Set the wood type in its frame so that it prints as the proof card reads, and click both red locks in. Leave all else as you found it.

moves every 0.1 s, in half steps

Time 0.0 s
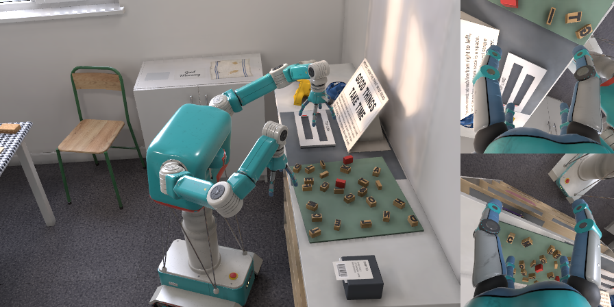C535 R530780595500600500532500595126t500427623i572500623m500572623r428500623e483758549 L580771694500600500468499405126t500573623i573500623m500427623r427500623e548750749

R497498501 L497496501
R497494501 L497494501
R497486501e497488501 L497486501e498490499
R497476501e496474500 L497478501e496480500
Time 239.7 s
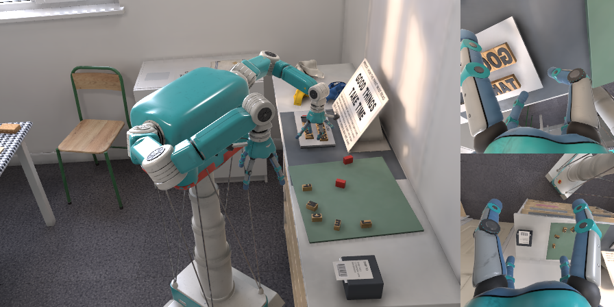C535 R515713523500600501563500578126t500427623i572500623m500572623r428500623e450685501 L580802699493600498533500405049t500531623i596500609m500469623r408500612e531734752

L499496376498588499500r498500498e593512448
L499496376498588499500r498500498e588526439
L497496377498588499500r498500498e583540426
L493496376498588499500e577550415
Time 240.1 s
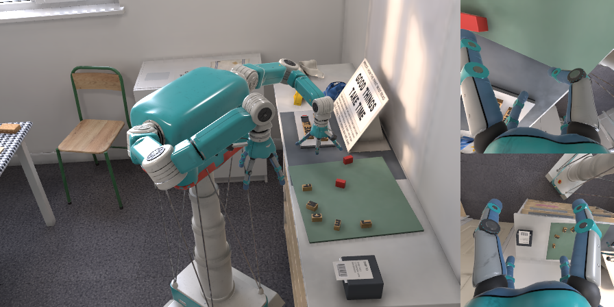C535 R515713523500600501563500578126t500427623i572500623m500572623r428500623e450685501 L580802672494600503466500406049t500531623i596500608m500469623r410500613e551740739

L489496374498588499500e570552405
L487496375498590499500e562548398
L484496376498590499500e555542393
L479494379498588499500e549534388
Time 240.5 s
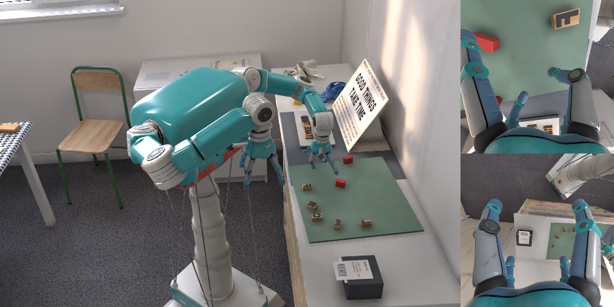C535 R515713523500600501563500578126t500427623i572500623m500572623r428500623e450685501 L577802645497600505414500449049t500531623i596500608m500469623r410500614e565750716

L475494379498588499500e539528384
L470496379498588499500e531520383
L465496381498588499500e525512383
L461496386498586499500e517504386
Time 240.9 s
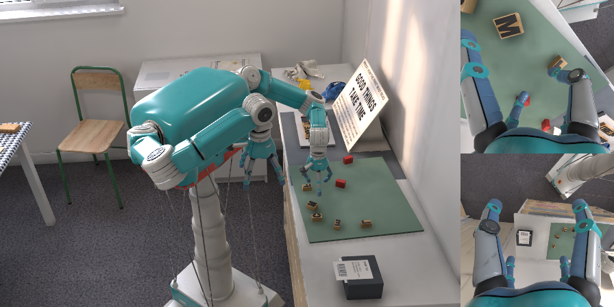C535 R515713523500600501563500578126t500427623i572500623m500572623r428500623e450685501 L570802618501600506401500514049t500531623i596500608m500469623r410500614e573755690

L462504398498578499500e508502397
L464512414499566502500e499502413
L471516440499548502500e495504439
L480516464498530499500e493504465
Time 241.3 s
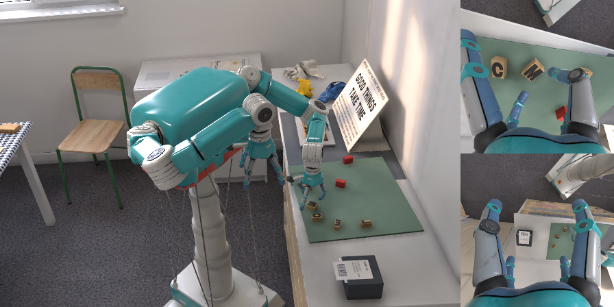C535 R515713523500600501563500578126t500427623i572500623m500572623r428500623e450685501 L563805601503600505417500555049t500531623i596500608m500469623r410500614e573755671

L491510485
hold
L499496502500500500500
L499496502
